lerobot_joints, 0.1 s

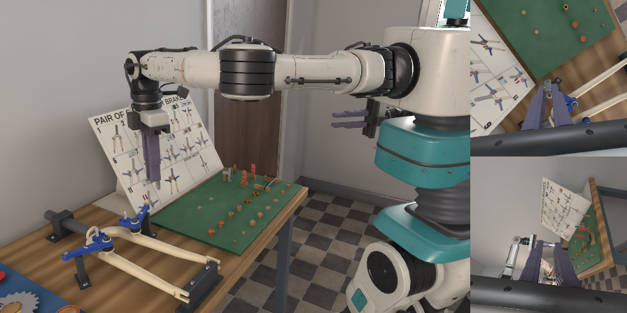R joints 32 45 -60 111 140 -27 -2, 390 51 197, 11 99 0, 0 0 -100, 22. L joints 75 108 -80 87 95 -86 -97, 247 669 154, 0 0 -100, -97 -25 0, 13. Torso joints 384. Base. Camera -550 754 513, 87 -32 -37, -34 -94 1
{"right_j1.pos": 31.8, "right_j2.pos": 44.6, "right_j3.pos": -59.9, "right_j4.pos": 111.5, "right_j5.pos": 140.4, "right_j6.pos": -27.3, "right_j7.pos": -1.8, "right_grip.pos": 17, "left_j1.pos": 75.0, "left_j2.pos": 108.2, "left_j3.pos": -80.0, "left_j4.pos": 86.6, "left_j5.pos": 95.1, "left_j6.pos": -86.0, "left_j7.pos": -96.8, "left_grip.pos": 10, "t1.pos": 383.6, "forward.pos": 0.0, "left.pos": 0.0, "turn_left.pos": 0.0}

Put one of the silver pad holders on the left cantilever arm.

{"right_j1.pos": 31.7, "right_j2.pos": 44.5, "right_j3.pos": -59.9, "right_j4.pos": 111.4, "right_j5.pos": 140.4, "right_j6.pos": -27.4, "right_j7.pos": -1.9, "right_grip.pos": 17, "left_j1.pos": 76.1, "left_j2.pos": 109.5, "left_j3.pos": -82.0, "left_j4.pos": 76.9, "left_j5.pos": 95.3, "left_j6.pos": -86.0, "left_j7.pos": -97.9, "left_grip.pos": 0, "t1.pos": 384.2, "forward.pos": 0.0, "left.pos": 0.0, "turn_left.pos": 0.0}
